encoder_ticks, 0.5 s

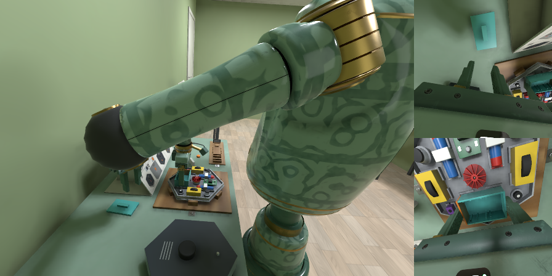R joints 58 11 -93 78 84 -90 78, 403 -23 59, 0 -1 -100, -34 94 -1, 83. L joints 64 31 -83 81 95 -94 71, 482 180 123, 0 0 -100, -14 -99 0, 36. Torso joints 453. Base. Camera 81 569 512, 33 -86 -38, -92 -38 6
2712,2175,994,2935,3006,1028,2940,83,2774,2406,1104,2974,3130,983,2851,36,453,0,0,2048

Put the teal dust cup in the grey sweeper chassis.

2704,2172,992,2924,2995,1038,2932,73,2774,2406,1104,2974,3130,983,2851,36,453,0,0,2048
